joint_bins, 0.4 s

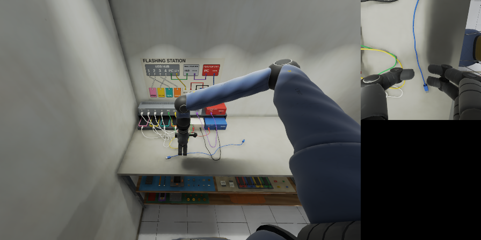R joints 97 32 -113 118 -71 -4 7, 631 -110 76, 0 -1 -100, -98 21 0, 27, tips 0 -25 158, 15 24 160, -15 24 160. Torso joints 755. Base. Camera 141 -18 760, 75 -11 -65, -15 -99 0

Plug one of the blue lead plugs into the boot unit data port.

121 103 125 114 135 125 77 45 128 128 128 128 128 128 128 128 128 130 128 128 128
